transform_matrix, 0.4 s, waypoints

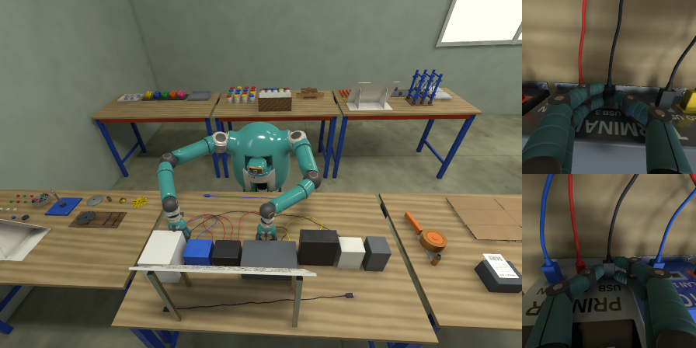R 559 -379 909, 15 6 -99, -5 100 5, 12, tips 0 -15 144, 12 15 146, -12 14 146. L 563 56 910, 2 -6 -100, 3 100 -6, 11, tips 0 14 144, 12 -14 146, -12 -14 146. Base. Camera 1312 118 1966, -78 -7 -63, -6 100 -4
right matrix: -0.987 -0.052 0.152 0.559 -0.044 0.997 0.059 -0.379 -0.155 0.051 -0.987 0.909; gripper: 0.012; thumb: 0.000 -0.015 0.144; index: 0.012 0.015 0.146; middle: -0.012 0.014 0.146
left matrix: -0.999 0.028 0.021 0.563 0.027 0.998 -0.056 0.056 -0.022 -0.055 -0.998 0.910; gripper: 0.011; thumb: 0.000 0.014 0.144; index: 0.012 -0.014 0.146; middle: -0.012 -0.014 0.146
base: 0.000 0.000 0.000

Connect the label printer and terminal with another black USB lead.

right matrix: -0.987 -0.052 0.152 0.559 -0.044 0.997 0.059 -0.379 -0.155 0.051 -0.987 0.908; gripper: 0.001; thumb: 0.000 0.013 0.129; index: 0.012 -0.007 0.136; middle: -0.012 -0.010 0.135
left matrix: -1.000 0.022 0.020 0.573 0.021 0.998 -0.055 0.057 -0.021 -0.055 -0.998 0.910; gripper: 0.000; thumb: 0.000 -0.012 0.130; index: 0.012 0.008 0.136; middle: -0.012 0.008 0.136
